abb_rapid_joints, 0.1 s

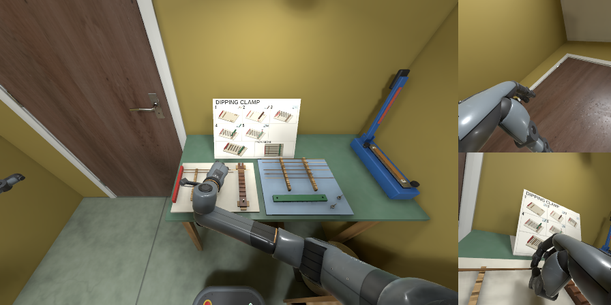R joints 26 8 -64 84 -37 -81 112, 581 63 67, 50 13 -86, 78 -51 37, 0, tips 17 39 107, 24 51 109, 6 44 68, -13 42 60. L joints -63 18 43 139 -104 -12 -121, 340 484 393, 99 -10 10, -8 -97 -24, 96, tips 17 13 122, 29 -106 123, 6 -107 125, -18 -107 121. Torso joints 711. Base. Head 0 46. Camera 156 0 648, 69 0 -73, 0 -100 0
T_ROB_R: MoveAbsJ [26.0,7.8,-63.8,84.2,-37.3,-80.7,111.8], vmax, fine, tool0;
T_ROB_R: g_MoveTo 0.0;
T_ROB_R: Set_thumb [16.6,38.8,107.2];
T_ROB_R: Set_index [24.3,50.9,108.8];
T_ROB_R: Set_middle [5.6,44.0,68.1];
T_ROB_R: Set_ring [-13.4,41.5,60.1];
T_ROB_L: MoveAbsJ [-63.3,17.6,42.9,139.5,-103.9,-11.9,-120.9], vmax, fine, tool0;
T_ROB_L: g_MoveTo 96.0;
T_ROB_L: Set_thumb [16.9,12.7,122.0];
T_ROB_L: Set_index [29.1,-106.0,123.5];
T_ROB_L: Set_middle [5.6,-106.9,124.6];
T_ROB_L: Set_ring [-18.0,-107.0,121.0];
Set_torso [711.2];
Set_base [0.0,0.0,0.0];
Set_head [0.0,45.7];

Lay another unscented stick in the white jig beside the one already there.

T_ROB_R: MoveAbsJ [27.4,5.4,-60.5,82.3,-30.5,-80.7,106.8], vmax, fine, tool0;
T_ROB_R: Set_thumb [17.6,40.8,107.2];
T_ROB_R: Set_index [24.3,47.4,106.3];
T_ROB_R: Set_middle [5.6,44.0,68.2];
T_ROB_R: Set_ring [-13.5,41.5,60.2];
T_ROB_L: MoveAbsJ [-63.3,17.7,43.1,139.5,-103.9,-12.0,-120.8], vmax, fine, tool0;
T_ROB_L: Set_index [29.1,-105.9,123.5];
